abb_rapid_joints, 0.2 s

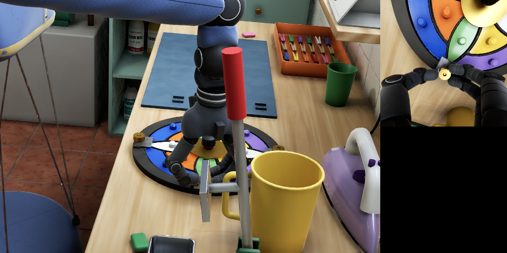R joints 106 62 -113 94 -81 7 90, 746 -548 864, -1 1 -100, 86 52 0, 19, tips 0 -22 158, 15 19 159, -15 20 159. Torso joints 613. Base. Camera 869 -1579 1522, -14 88 -46, 98 19 7
MoveAbsJ [106.5,62.0,-113.0,94.3,-81.2,7.1,90.3], vmax, fine, tool0;
g_MoveTo 19.0;
Set_thumb [0.0,-21.9,157.5];
Set_index [15.2,19.3,158.8];
Set_middle [-15.2,19.9,159.1];
Set_torso [613.1];
Set_base [0.0,0.0,0.0];

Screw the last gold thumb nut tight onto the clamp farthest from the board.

MoveAbsJ [108.2,61.5,-115.5,94.3,-80.3,7.9,66.3], vmax, fine, tool0;
g_MoveTo 20.2;
Set_thumb [0.0,-22.8,158.0];
Set_index [15.2,20.2,159.8];
Set_middle [-15.2,20.9,160.1];
